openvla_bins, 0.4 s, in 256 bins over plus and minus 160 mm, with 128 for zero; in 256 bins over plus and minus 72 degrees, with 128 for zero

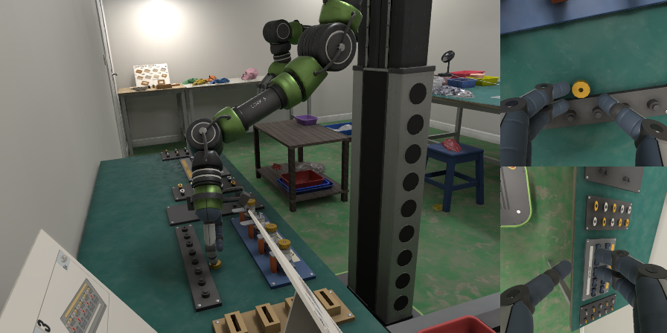R 63 -221 1292, -37 93 8, -81 -28 -52, 26, tips 0 -22 145, 12 21 147, -12 21 147. L -77 179 792, 6 94 33, 4 33 -94, 32, tips 0 25 145, 12 -24 147, -12 -24 147. Base. Camera 450, -6 -95 -31

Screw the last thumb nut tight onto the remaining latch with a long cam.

128 128 128 128 128 128 52 128 128 128 128 128 128 128 128 128 129 143 133 128 128 128 64 128 128 128 128 128 128 128 128 128 128 128 128
